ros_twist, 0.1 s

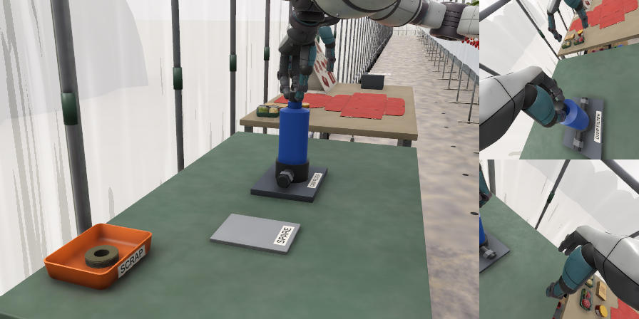R 778 -245 1027, 0 0 -100, 99 17 0, 94, tips 22 0 153, 30 115 155, 5 115 155. L 760 56 994, 0 2 -100, -59 81 1, 21, tips 20 -36 153, 34 -78 154, 8 -78 154. Base. Camera 556 1124 1171, 29 -91 -31, -95 -31 1

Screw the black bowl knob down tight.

right_twist: {linear: {x: 0.000, y: 0.000, z: 0.000}, angular: {x: 0.00, y: 0.00, z: 0.00}}
right_gripper: {position: 0.094}
right_thumb: {thumb_x: 0.000, thumb_y: 0.000, thumb_z: 0.000}
right_index: {index_x: 0.000, index_y: 0.000, index_z: 0.000}
right_middle: {middle_x: 0.000, middle_y: 0.000, middle_z: 0.000}
left_twist: {linear: {x: 0.000, y: 0.006, z: 0.000}, angular: {x: 0.00, y: -0.02, z: -1.32}}
left_gripper: {position: 0.006}
left_thumb: {thumb_x: 0.000, thumb_y: 0.000, thumb_z: 0.000}
left_index: {index_x: 0.000, index_y: 0.000, index_z: 0.000}
left_middle: {middle_x: 0.000, middle_y: 0.000, middle_z: 0.000}
cmd_vel: {linear: {x: 0.000, y: 0.000}, angular: {z: 0.00}}
